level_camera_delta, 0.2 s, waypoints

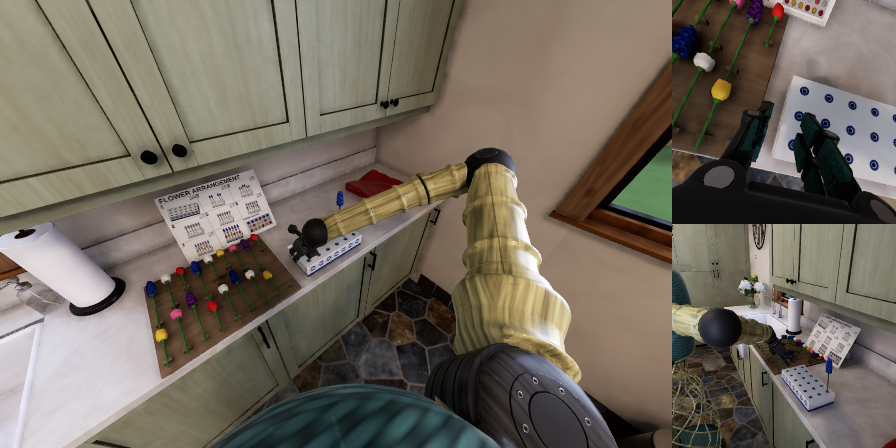R -141 641 598, -35 83 43, 77 0 63, 38. Base. Camera 762, 0 64 77, 100 0 0

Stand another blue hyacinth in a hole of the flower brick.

R454509472485500488500
